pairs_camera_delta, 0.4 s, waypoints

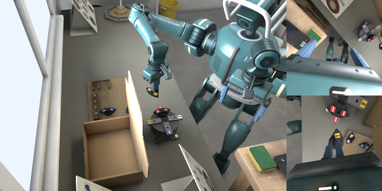R 53 -35 1043, -1 70 72, -72 49 -49, 10. L 313 39 748, -2 70 71, -74 -49 47, 110. Base. Camera 878, 2 -70 -71

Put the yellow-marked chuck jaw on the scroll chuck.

R: position x=+14 y=+76 z=-72 rotation rx=-0.5 ry=+18.5 rz=+18.8 grip=-10 | L: position x=+0 y=+0 z=+0 rotation rx=+0.1 ry=+0.0 rz=+0.0
